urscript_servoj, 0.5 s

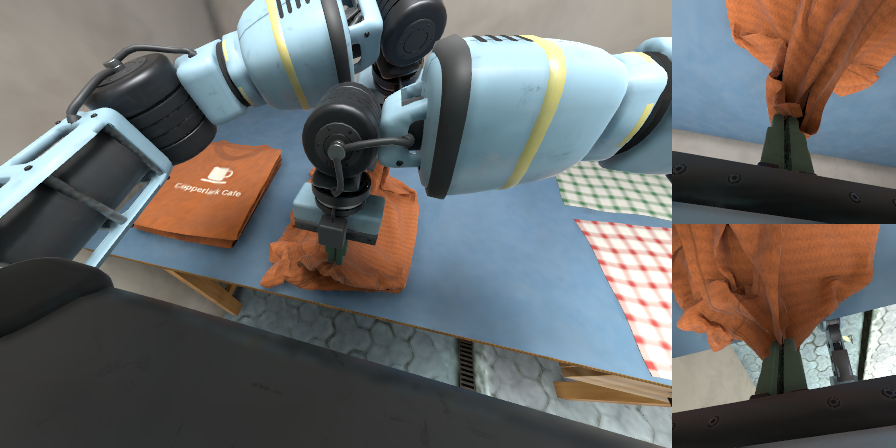R joints 136 4 -99 102 -68 79 94, 367 60 924, -15 0 -99, -1 -100 0, 3. L joints 122 12 -77 79 65 -93 -116, 636 25 999, 44 0 -90, 0 100 0, 3. Torso joints 364. Base. Head 14 54. Camera 200 18 1255, 56 14 -81, 25 -97 0
servoj([2.3664, 0.0685, -1.7274, 1.7721, -1.1833, 1.3728, 1.6393]) # right
rq_move(249) # right
servoj([2.1319, 0.2008, -1.3384, 1.3787, 1.1383, -1.6209, -2.0244]) # left
rq_move(247) # left
set_torso([0.364])
set_base([0.000, 0.000, 0.0000])
set_head([0.2501, 0.9506])

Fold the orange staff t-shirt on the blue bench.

servoj([2.3612, 0.0176, -1.7214, 1.7197, -1.1806, 1.3770, 1.6397]) # right
rq_move(255) # right
servoj([2.1314, 0.2028, -1.3380, 1.3806, 1.1383, -1.6204, -2.0247]) # left
rq_move(253) # left
set_base([0.000, -0.017, 0.0000])
set_head([0.2495, 0.9481])
